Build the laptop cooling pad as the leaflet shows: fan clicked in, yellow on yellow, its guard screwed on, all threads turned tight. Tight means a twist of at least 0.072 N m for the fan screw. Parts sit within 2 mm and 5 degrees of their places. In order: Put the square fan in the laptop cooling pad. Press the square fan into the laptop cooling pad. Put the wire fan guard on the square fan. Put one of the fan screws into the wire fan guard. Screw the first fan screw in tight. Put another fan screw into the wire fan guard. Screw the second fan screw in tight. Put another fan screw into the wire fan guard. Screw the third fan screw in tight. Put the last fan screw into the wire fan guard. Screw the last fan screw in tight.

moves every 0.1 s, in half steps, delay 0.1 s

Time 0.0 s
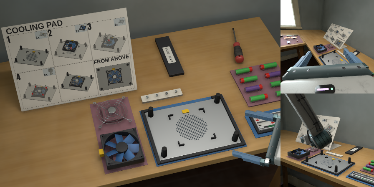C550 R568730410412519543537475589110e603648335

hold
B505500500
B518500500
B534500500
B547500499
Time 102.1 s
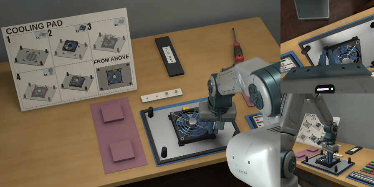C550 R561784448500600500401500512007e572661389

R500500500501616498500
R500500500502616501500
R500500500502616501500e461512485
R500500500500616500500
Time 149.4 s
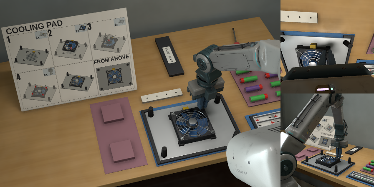C550 R555783473499600500593500536008e597674414

R501506498498546499500
R501506498498592499500
R501506498500616500500
R501504498500616500500
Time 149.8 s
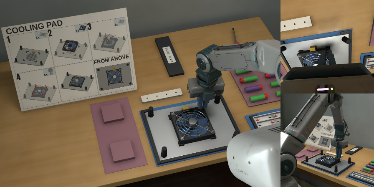C550 R555783473500600500600500507008e594673414

R501504498500618500500
R500504500498618499500
R500504500498618499500
R500502500500618500500
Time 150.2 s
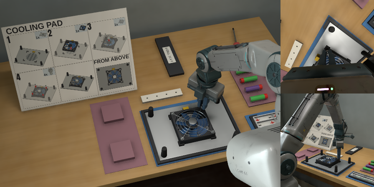C550 R555783473500600500572500431008e587672411

R500502500500618500500
R500502500500618500500e458498485
R500502500500618500500
R500502500500616500500
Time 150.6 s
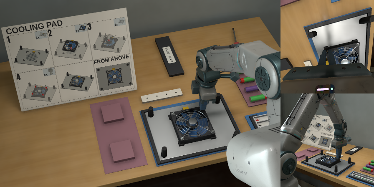C550 R555783473500600500497500400008e580671408

R500502500500616500500
R500502500500618500500
R499502502501618498500
R499502502501618498500
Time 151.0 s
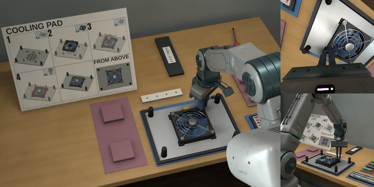C550 R555783473500600500425499434008e573671406

R500502503502618501500
R502502501502618501500e460508487
R502502501502618501500
R502502501501618498500
